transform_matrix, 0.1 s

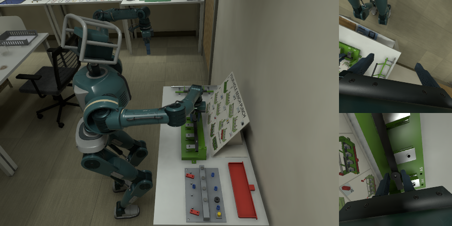R 511 -60 61, 0 0 -100, -97 25 0, 30. L 304 321 356, 0 0 -100, 0 100 0, 110. Base. Camera 217 -1004 1007, 11 73 -67, 98 -19 -4
right matrix: -0.255 -0.967 0.003 0.511 -0.967 0.255 0.004 -0.060 -0.005 -0.001 -1.000 0.061; gripper: 0.030
left matrix: -1.000 0.000 0.000 0.304 0.000 1.000 0.000 0.321 0.000 0.000 -1.000 0.356; gripper: 0.110
base: 0.000 0.000 0.000

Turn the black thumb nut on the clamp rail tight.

right matrix: -0.074 -0.997 0.002 0.510 -0.997 0.074 0.005 -0.059 -0.005 -0.001 -1.000 0.061; gripper: 0.039
